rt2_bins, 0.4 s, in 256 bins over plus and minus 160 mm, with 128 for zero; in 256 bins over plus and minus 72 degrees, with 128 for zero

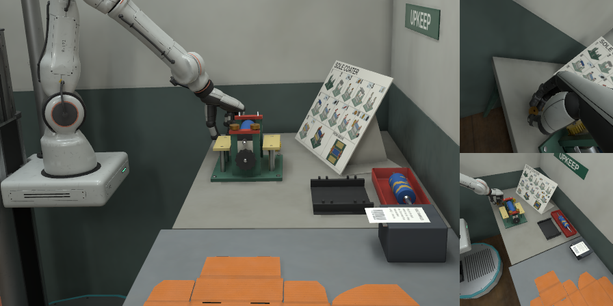R 491 246 38, 0 0 -100, 76 65 0, 17, tips 21 48 176, 33 86 177, 9 86 177, -14 61 80, -31 59 73. Base. Camera 669 -1569 532, -9 96 -28, 100 8 -5

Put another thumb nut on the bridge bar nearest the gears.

0 139 109 192 128 129 169 251 128 131 127 128 127 128 128 127 127 128 128 128 128 128 128 128 128 128
